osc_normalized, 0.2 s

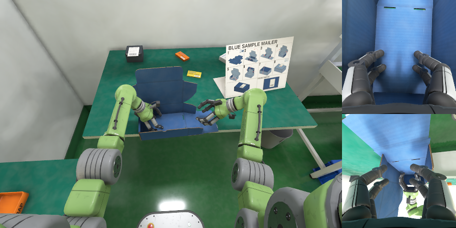R 575 -184 83, 25 68 -69, -96 27 -8, 49, tips 19 -33 147, 18 32 147, -18 33 147, -18 -33 146. L 580 40 26, 4 -47 -88, -100 -8 0, 64, tips 18 40 147, 18 -41 147, -18 -39 146, -18 41 145. Base. Camera 103 -5 723, 60 -3 -80, -5 -100 0

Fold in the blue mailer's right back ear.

[0.105, -0.126, -0.167, 0.134, -0.024, -0.085, 0.21, 0.000, 0.000, 0.000, 0.000, 0.000, 0.000, 0.000, 0.000, 0.000, 0.000, 0.000, 0.000, -0.021, -0.008, -0.010, 0.001, 0.007, -0.037, -0.02, 0.000, 0.000, 0.000, 0.000, 0.000, 0.000, 0.000, 0.000, 0.000, 0.000, 0.000, 0.000, 0.000, 0.000, 0.000]
